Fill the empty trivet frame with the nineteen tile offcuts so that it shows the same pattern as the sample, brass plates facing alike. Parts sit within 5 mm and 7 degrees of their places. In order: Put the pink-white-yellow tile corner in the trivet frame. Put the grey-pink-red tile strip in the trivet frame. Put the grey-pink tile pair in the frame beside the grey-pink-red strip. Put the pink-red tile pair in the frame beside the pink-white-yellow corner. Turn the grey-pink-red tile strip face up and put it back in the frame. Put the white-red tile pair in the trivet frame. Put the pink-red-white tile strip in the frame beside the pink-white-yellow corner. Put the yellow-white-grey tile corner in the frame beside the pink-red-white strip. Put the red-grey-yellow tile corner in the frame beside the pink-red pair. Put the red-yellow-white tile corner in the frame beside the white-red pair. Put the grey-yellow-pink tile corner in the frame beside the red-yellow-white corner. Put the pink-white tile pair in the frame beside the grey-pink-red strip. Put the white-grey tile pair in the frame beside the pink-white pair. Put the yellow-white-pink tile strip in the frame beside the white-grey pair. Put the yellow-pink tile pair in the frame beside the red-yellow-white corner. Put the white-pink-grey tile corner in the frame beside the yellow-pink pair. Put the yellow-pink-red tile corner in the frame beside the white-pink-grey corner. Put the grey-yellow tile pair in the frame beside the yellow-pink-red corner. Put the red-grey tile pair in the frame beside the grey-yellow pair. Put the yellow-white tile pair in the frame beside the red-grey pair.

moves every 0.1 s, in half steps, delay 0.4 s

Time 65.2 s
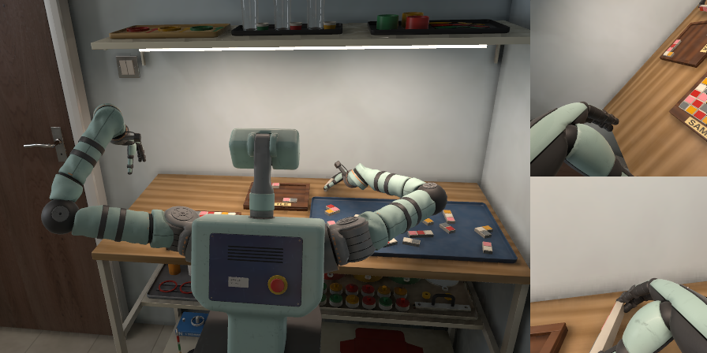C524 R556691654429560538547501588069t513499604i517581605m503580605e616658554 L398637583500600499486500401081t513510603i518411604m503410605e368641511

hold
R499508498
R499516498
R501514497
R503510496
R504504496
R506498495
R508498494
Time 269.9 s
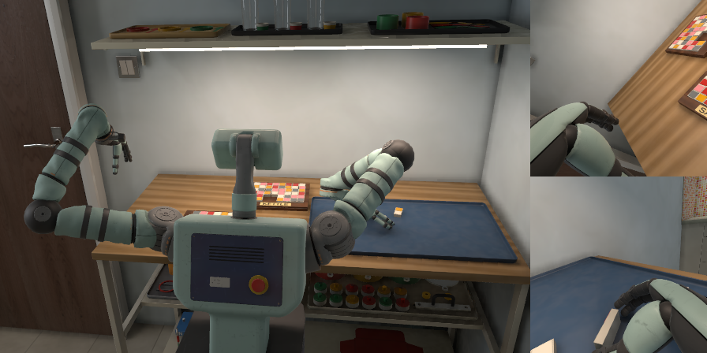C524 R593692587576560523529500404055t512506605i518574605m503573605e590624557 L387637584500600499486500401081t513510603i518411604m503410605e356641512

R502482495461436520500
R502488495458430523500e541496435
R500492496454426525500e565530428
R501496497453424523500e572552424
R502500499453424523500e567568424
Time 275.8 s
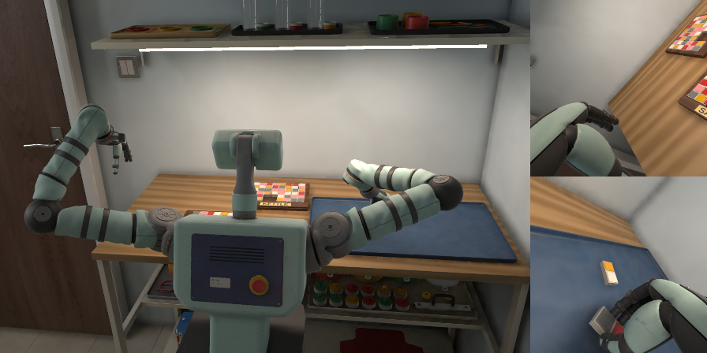C524 R587689590499600499596501529020t513523604i518556605m503556605e611635525 L387637584500600500486500401081t513510603i518411604m503410605e356641512

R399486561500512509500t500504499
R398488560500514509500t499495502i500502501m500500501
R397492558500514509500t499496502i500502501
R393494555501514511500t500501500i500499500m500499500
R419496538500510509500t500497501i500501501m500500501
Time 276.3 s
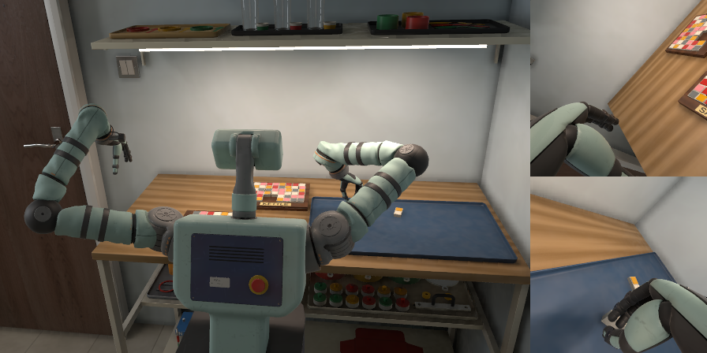C524 R561683608493600498598507517006t514532602i518550604m503552604e593624553 L387637584500600499486499401081t513510603i518411604m503410605e356641512

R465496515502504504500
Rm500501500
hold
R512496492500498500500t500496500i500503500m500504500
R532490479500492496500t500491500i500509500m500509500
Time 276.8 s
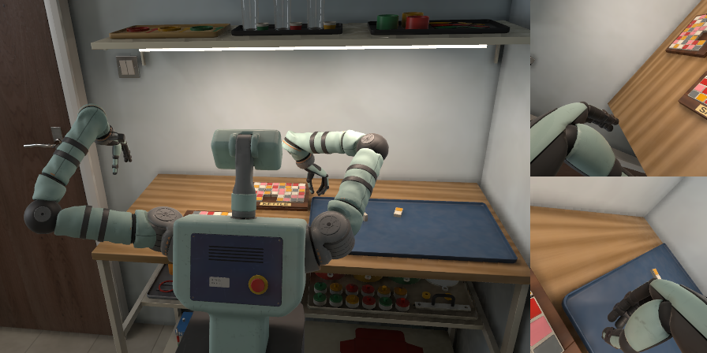C524 R538682621487599498599513507011t513528604i518552605m503552606e575624569 L387637584501600499486499401081t513510603i518411604m503410605e357641512

R563488464501486493500
R593492449503482492500
R612500438502478490500t500497500
R616508436501476488500
R603518442504478489500
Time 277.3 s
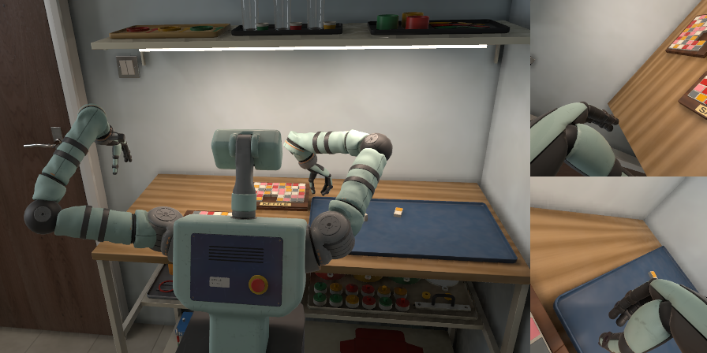C524 R546681617490599498599511513026t513520605i518559606m503559605e581623564 L387637584501600499486499401081t513510603i518411604m503410605e357641512

R576528455503484492500
R548528471499490494500
R522514487
hold
hold
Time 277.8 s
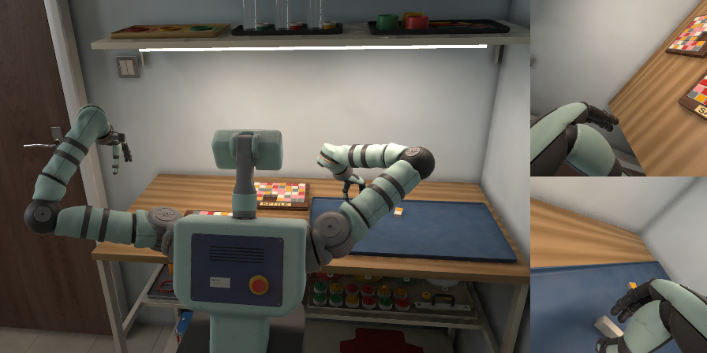C524 R573685601498600500595502533031t513518605i518561606m503561605e603627540 L387637584500600500486500401081t513510603i518411604m503410605e356641512

hold
R502510499502498499500
R502522499
R501520497
R499510498
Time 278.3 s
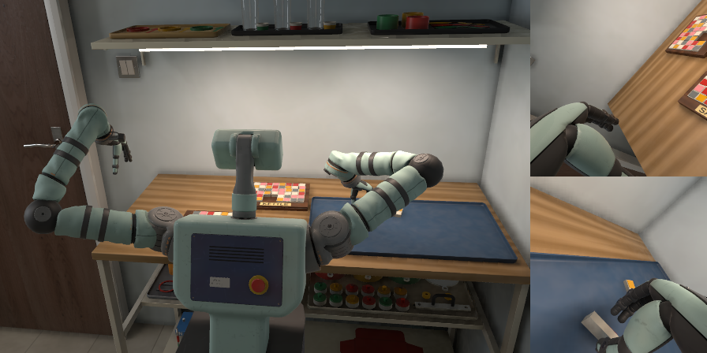C524 R576687599500600500594500534031t513518605i518561606m503561605e604628538 L387637584500600499486500401081t513510603i518411604m503410605e356641512

R494502496
R490498494
R487496493
R487494493
R487492493
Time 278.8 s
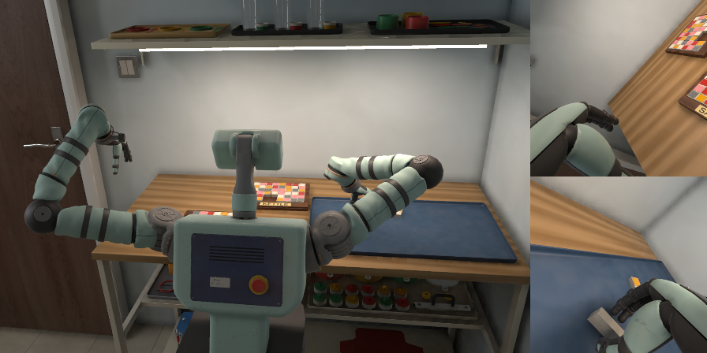C524 R576692599500600500594500535031t513518605i518561606m503561605e604630539 L387637584500600499486500401081t513510603i518411604m503410605e356641512

R490492494
R496488497
R504484498
R509484500
R509486500
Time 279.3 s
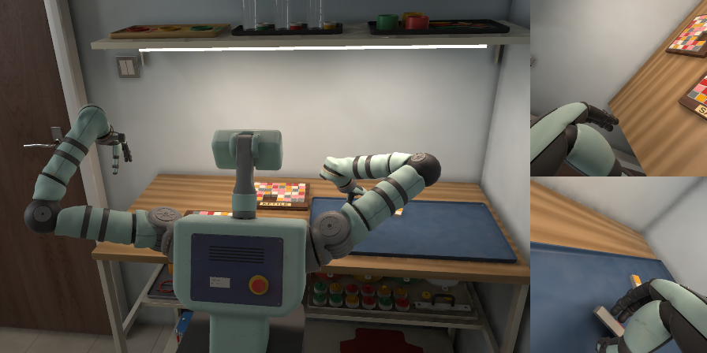C524 R572691598500600500594500535031t513518605i518561606m503561605e603629540 L387637584500600499486500401081t513510603i518411604m503410605e356641512

R506492499
hold
hold
hold
R498516501
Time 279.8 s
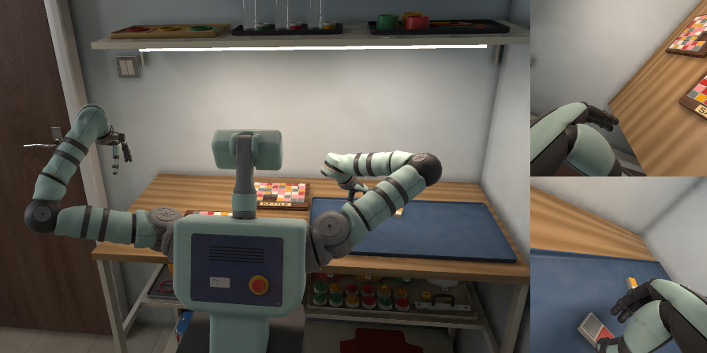C524 R573688598500600500594500535031t513518605i518561606m503561605e604628539 L387637584500600499486500401081t513510603i518411604m503410605e356641512

R498534501500502500500
R500532500
R499520498
R501508497
R501500497
hold
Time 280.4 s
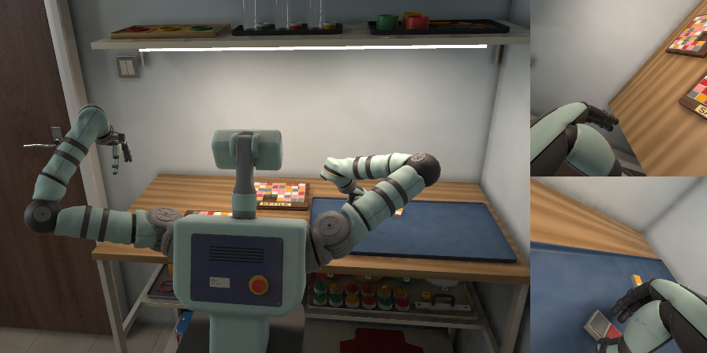C524 R573694599500600500594500534031t513518605i518561606m503561605e603630541 L387637584500600499486500401081t513510603i518411604m503410605e356641512

hold
Rt500504500i500495500m500497500
Rt500506500i500493500m500495500
Rt500506500i500493500m500495500
Rt500505500i500494500m500495500
Rt500500499i500498499m500495500
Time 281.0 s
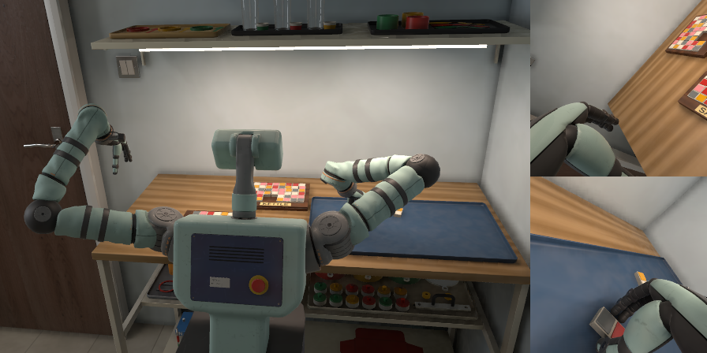C524 R573695599500600500594500534030t513518605i518561606m503561605e604630542 L387637584500600499486500401081t513510603i518411604m503410605e356641512

Rt500504499i500495499m500499500
Rt501509498i500493498m500499499
Rt501512497i500493498
Rt501512497i500493498m500498499
Ri499492498
Rm500497499
